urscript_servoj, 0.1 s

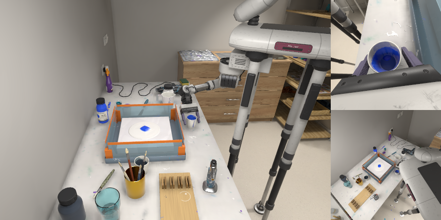R joints 83 68 -113 138 -73 78 -77, 410 102 43, -51 57 -64, 75 67 0, 85. Torso joints 658. Base. Camera 40 1225 797, 39 -78 -50, -89 -45 1
servoj([1.4425, 1.1783, -1.9683, 2.4125, -1.2785, 1.3644, -1.3356])
rq_move(59)
set_torso([0.658])
set_base([0.000, 0.000, 0.0000])

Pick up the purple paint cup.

servoj([1.4447, 1.1897, -1.9397, 2.4115, -1.2494, 1.3783, -1.3388])
rq_move(52)
set_base([0.000, 0.000, -0.0003])
